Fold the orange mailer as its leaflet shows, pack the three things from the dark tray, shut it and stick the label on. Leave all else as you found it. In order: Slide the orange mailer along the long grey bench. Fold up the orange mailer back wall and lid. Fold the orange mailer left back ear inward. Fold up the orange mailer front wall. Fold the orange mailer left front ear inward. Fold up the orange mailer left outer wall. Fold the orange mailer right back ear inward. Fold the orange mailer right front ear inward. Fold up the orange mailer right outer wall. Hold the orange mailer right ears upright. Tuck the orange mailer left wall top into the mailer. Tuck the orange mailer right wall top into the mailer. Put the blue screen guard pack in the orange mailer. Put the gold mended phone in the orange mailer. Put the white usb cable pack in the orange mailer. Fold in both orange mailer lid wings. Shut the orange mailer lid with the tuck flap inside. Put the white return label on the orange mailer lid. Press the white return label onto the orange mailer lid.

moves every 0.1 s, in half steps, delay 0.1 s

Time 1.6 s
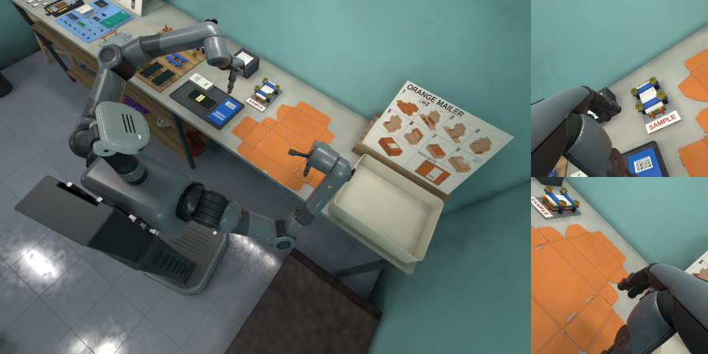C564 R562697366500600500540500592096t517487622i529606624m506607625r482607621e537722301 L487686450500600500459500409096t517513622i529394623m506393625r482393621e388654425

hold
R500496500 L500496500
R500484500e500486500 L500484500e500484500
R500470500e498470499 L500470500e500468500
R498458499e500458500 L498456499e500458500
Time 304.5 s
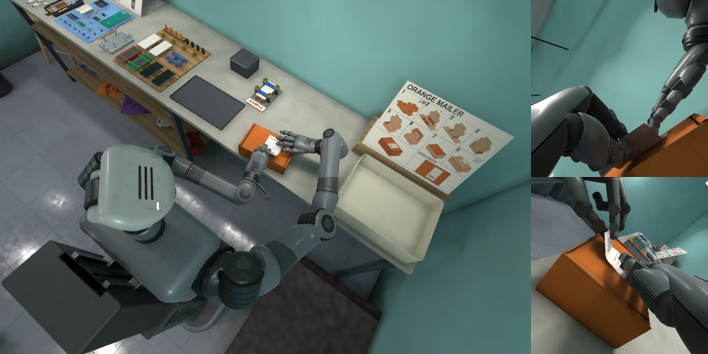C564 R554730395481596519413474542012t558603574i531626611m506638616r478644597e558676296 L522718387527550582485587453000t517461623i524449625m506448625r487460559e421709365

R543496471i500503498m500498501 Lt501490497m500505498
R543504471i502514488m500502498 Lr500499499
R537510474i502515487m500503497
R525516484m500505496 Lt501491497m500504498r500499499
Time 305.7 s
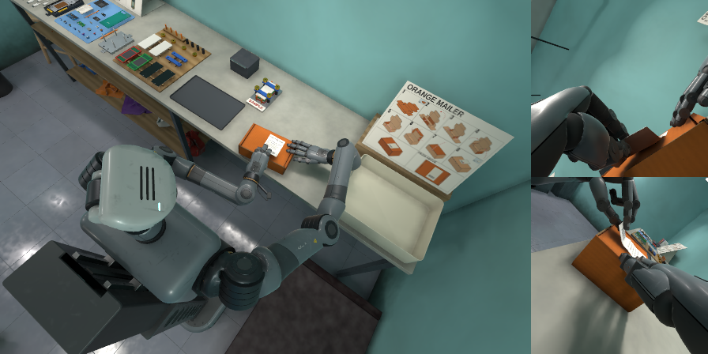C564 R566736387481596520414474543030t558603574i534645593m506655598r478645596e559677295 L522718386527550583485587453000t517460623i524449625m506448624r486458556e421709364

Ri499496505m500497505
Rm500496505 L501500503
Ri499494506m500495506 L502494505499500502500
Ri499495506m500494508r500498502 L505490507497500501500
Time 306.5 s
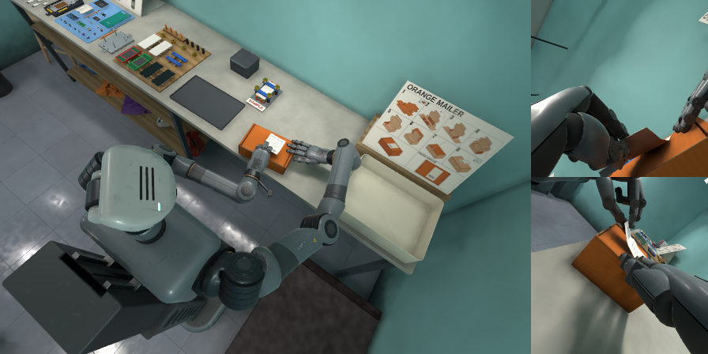C564 R566736387480596520414473543030t558603574i534645594m506655599r478644597e558677295 L523715388526551582484586451000t517460623i524449625m506448624r486458556e421708366

Ri499494507m500493508r500499502 L505486512t502492497
Ri499493507m500493507r500499502 L504488509497500501500
Ri499493508 L503494506
Rm500492508r500500501
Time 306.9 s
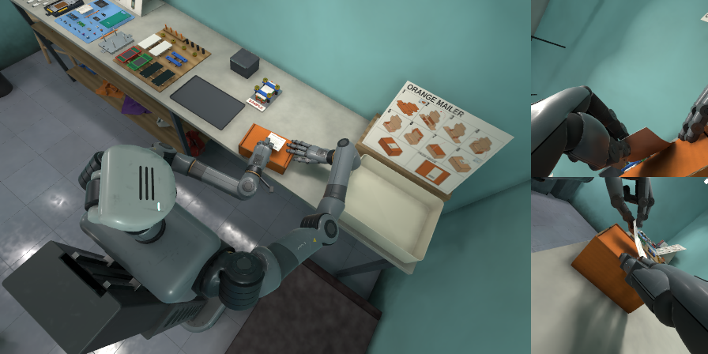C564 R566736387480596520414473543029t558603574i533644595m506655600r478644597e558677295 L523712390526552581484585450000t517460623i524449625m506448624r486458556e422707367

Rr500499501
Ri499493508r500497503
Rm500492508r500499500
Rm500492509r500501498
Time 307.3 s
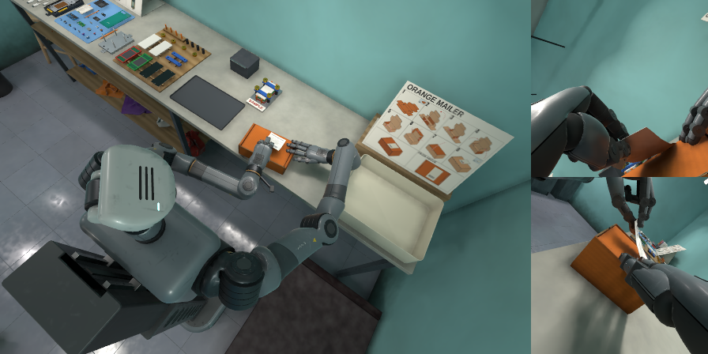C564 R566736387480596520414473542028t558603574i533643596m506653601r478642600e558677295 L524711390526553581484585450000t517460623i524449625m506448624r486458556e422707367

Rm500492509 L502502501
Ri499494506r500501497 L500500500
Rm500493508r500501497 L498498499
Rr500501496
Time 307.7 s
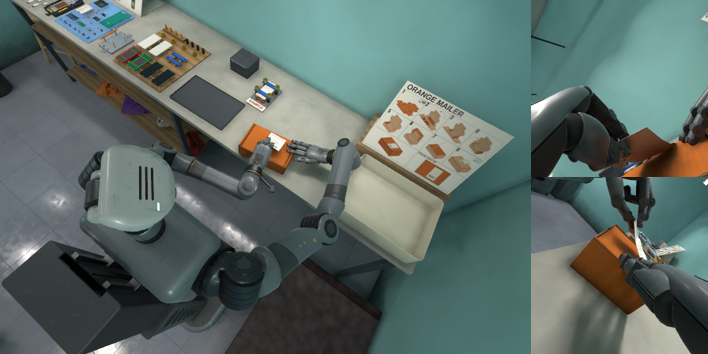C564 R566736387480596521414472542028t558603574i533643597m506653601r478642600e558677295 L524711390526553581484585450000t517460623i524449625m506448624r486458556e422707367

hold
Rm500493507r500501497
R500518500m500492508r500501500
R498506499491498491500r500501501 L502510501503500499500
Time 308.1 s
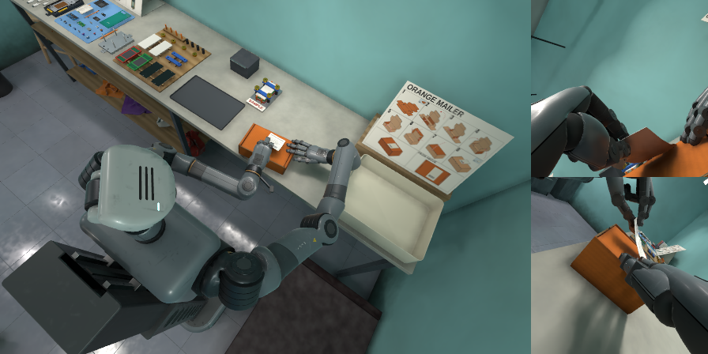C564 R566736387480596520414473542029t558603574i533643596m506654601r478644596e558677295 L523711390526553581484585450000t517460623i524449625m506448624r486458556e422707367

R496494498490498493500 L502518501
R494480499489496494500 L501524498505500498500
R492470498489496496500 L500524496508502498500
R482466504i500501500e510480499 L499522497
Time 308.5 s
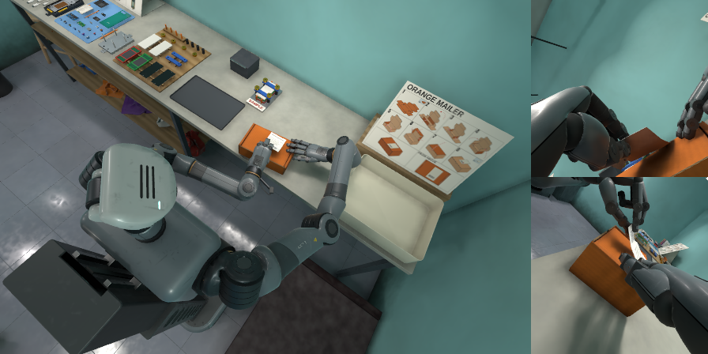C564 R565733387480597515413476542023t558603574i533638602m506648607r478644597e559675295 L524715390527550583485587453000t517460623i524449625m506448624r486458556e422708366

R474470511i501504495m500504496 L498518499505500498500
R470478513498500499500i501505495m500506494 L499512497
R474486513i500504495m500506494
R484494509i500503496 Lt501492498i500506498
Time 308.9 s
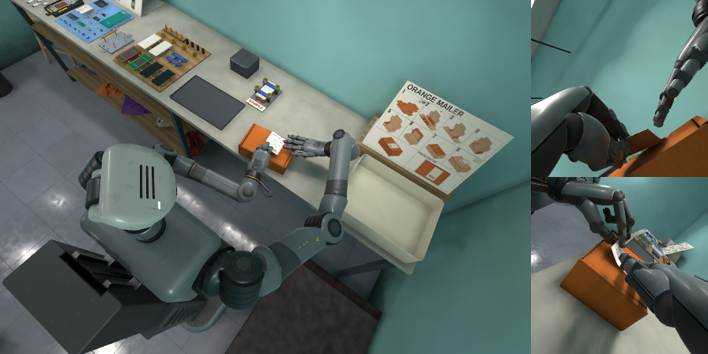C564 R560727388481597512412478543025t558603574i533640600m506650605r478644597e560673294 L523717389527547584485589456000t517460623i524449625m506448624r486458556e422708365

hold
L499502502
hold
R497500501 Lt501491497m500504498
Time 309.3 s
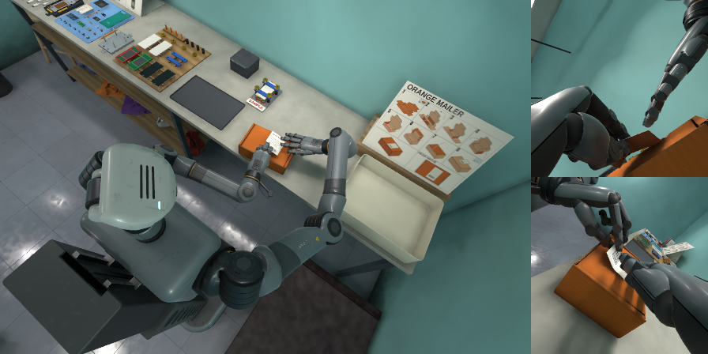C564 R558727389481597512412478543027t558603574i533641599m506653602r478644597e560673294 L523718389527547584485588456000t517460623i524449625m506448624r486458556e422708365

R485504508
R472510514 L498500499i499507498
R469520515 L496500498
R474530513
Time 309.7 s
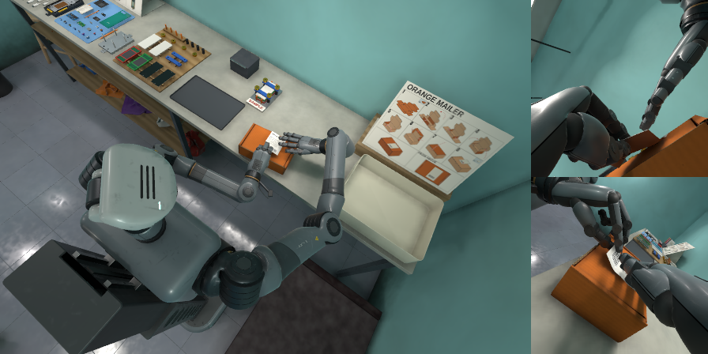C564 R555728391481597512412478543027t558603574i533641599m506653602r478644597e560674295 L523718389527547584485588456000t517460623i524449625m506448624r486458556e422708365

R487532507
R497530501
R504528497i500502497
R505532496m500500499
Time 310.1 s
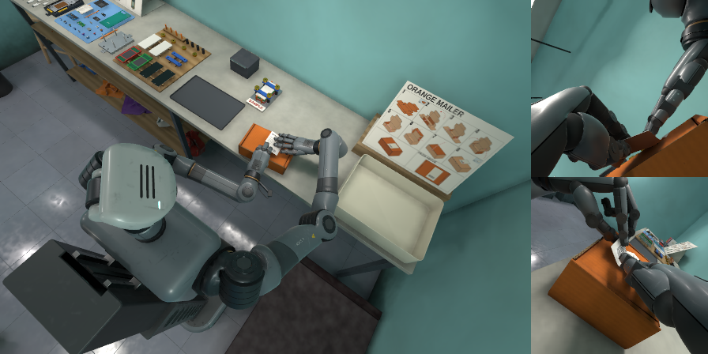C564 R552734392481597513412477542029t558603574i533643597m506654600r478644597e557677297 L523718389527547584485588456000t517460624i524449625m506448624r486458556e422708365

R505536496m500498502
R505540496i500500499r500501499
R507542495i500499501m500497504
R507544495m500495506r500498502
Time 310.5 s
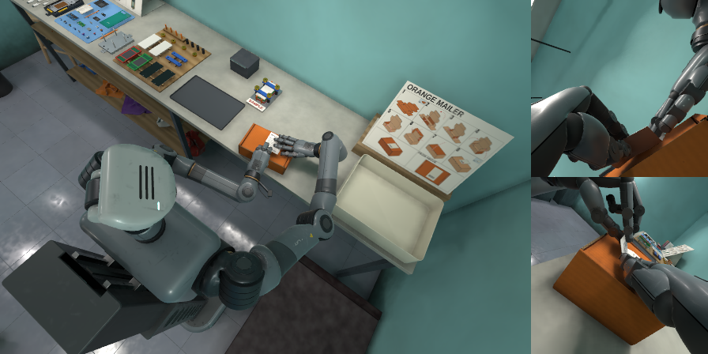C564 R552737392478596515413473542033t558603574i534647591m506658594r478648593e555678298 L523718389527547584485588456000t517461624i524449625m506448624r486458556e422708365

R505540496m500493509r500496504
Rt499500500i499494506m500492511r501495506
Ri499494507m500490513r501493509
Ri499493508m500489514r501491511
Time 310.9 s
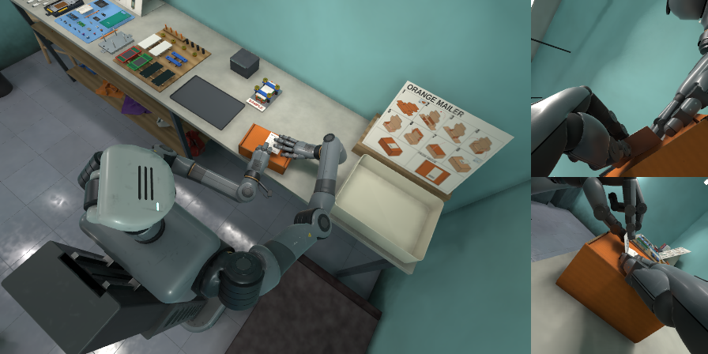C564 R552738392475595516414470541035t557603573i534649587m506660592r477649590e554679299 L523718389527547584485588456000t517461624i524449625m506448624r486458556e422708365

Rt500500501i499489512 Lt501491497i500505498m500503499
Rt499501501i498488513m500488515r501490512 L504496502t500497499i500502499m500501500
Rt500500501i498487515m500487515r501489512 L504494502t500501500i500499500m500499500
Rm500486516r501489512 L504492502t500501500i500499500m500499500
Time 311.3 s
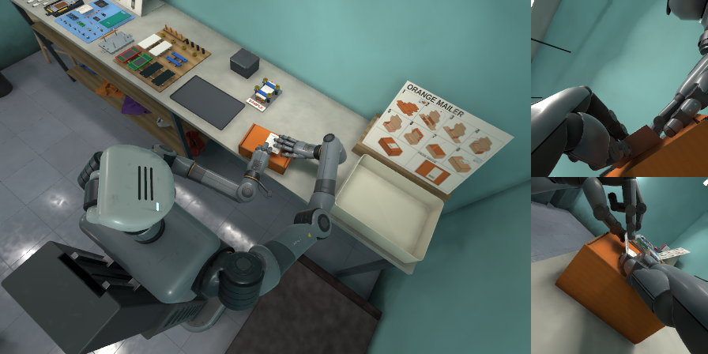C564 R552738392475595517414470541033t558603574i534647589m506659594r478648592e554679299 L523718389527547584485588456000t517462624i524449625m506448625r486458556e422708365

Rt501499500m500486516r501489512 L504492502t500498500
Rt502500500i498488513m500485516r501489512 L503492504t500498499i500499500m500499500
Rt501500499i498488514m500484517r501489512 L503494504t500498499i500498500m500498500
R510538494t500500499m500483518r501489512 L504494505t500503498i501488501m500492500r500501502
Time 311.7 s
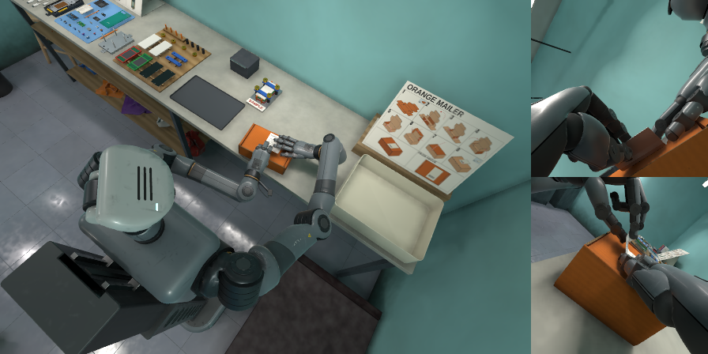C564 R552738393474595518414469541032t560603574i534646591m506657596r478646594e554679299 L523717390527547584485588456003t517467625i524448625m506447625r486458556e422708366

Rt497501500i498488514r501490511 L504492505t500498498i500495500m500498500r500501505
Rt494502500i498486515m500482518r501490511 Lt500502498i501493500m500494500r500501505
Rt498501500i498487514m500481519r501489512 L504494505t500506498i501492499m500491500r500501506
Ri498488513m500480519 Lt500507498i501491500m500490500r500501505
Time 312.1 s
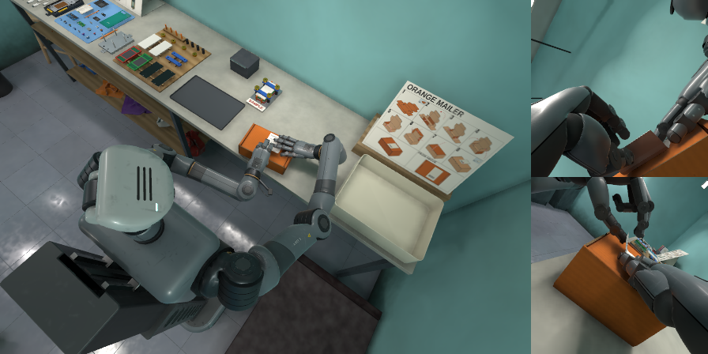C564 R551737393474595518414469541031t558603574i534645593m506656597r478646595e554679299 L523716390527547584485588456013t517471624i525441625m506442625r487459560e422707366

Rt501500500i498488513m500479520r501489512 L504498502t500505498r500501504
Rt501500500i498487513m500479520r501489511
Ri498486514m500478520r501490510 Li500499500r500500501
Rt501500500i498486514 Lt501498500r500500501
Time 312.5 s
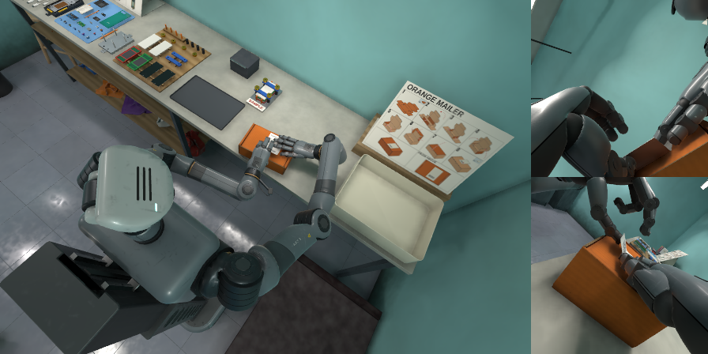C564 R551737393474595518414468541030t558603574i534644594m506655599r478645597e554679299 L523715390527546584486589456032t516480622i525432625m506432625r487460566e422707366

Rt501499500i498486514r501490509 L499502490t501497501
Rm500478519r501490509 L494502478t501496501
Rt499500500i498486514 L489502469t500494500e496504495
L487500461t500492499e496506495
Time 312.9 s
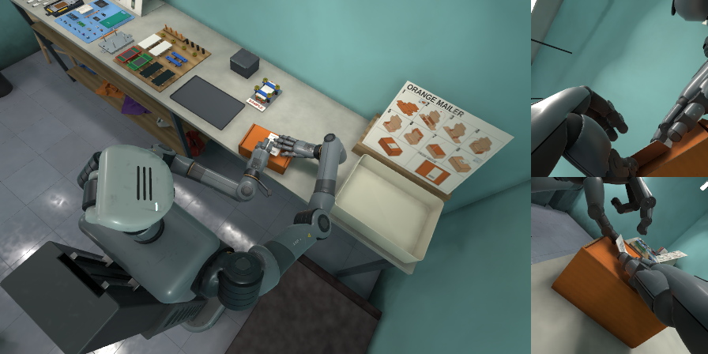C564 R551737393473594519414468540031t561602574i533644595m506654600r478643598e554679299 L522716389527546584486589456033t518481624i525432625m506432625r487460567e421708366

Rt498501500i498485514m500477519 L484498455t498492499e494510490
Rt498501500r501490509 L484498455t498494499e493512487
Rt499500500m500478519 L488508473e494508490
Rr501491509 L492510482t500500501
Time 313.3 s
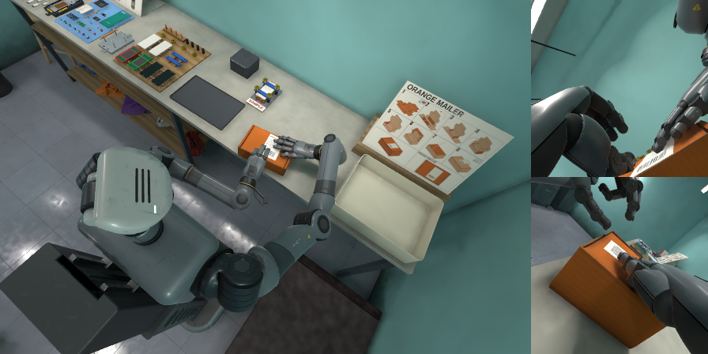C564 R551736392473594519414468539028t559603574i533642597m506652602r478642599e554679299 L518715379528546584486589456025t517474623i525432625m506432625r487460567e420710364

Rt499500500 L499508490
Rr501492508 L503506499t500501500
Rr501494507
Rr501494506
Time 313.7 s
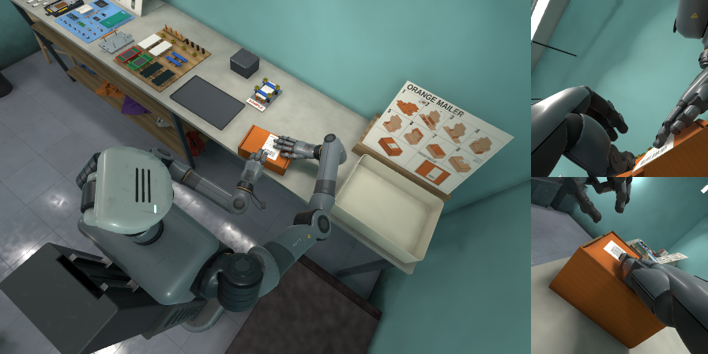C564 R551736392473594519414468539028t558603574i533642597m506653602r478642599e554679299 L516715376527546584486589456026t517474624i525432625m506432625r487460567e419710363

Rr501494506
hold
hold
Rr501495505 L508506511
L509508512
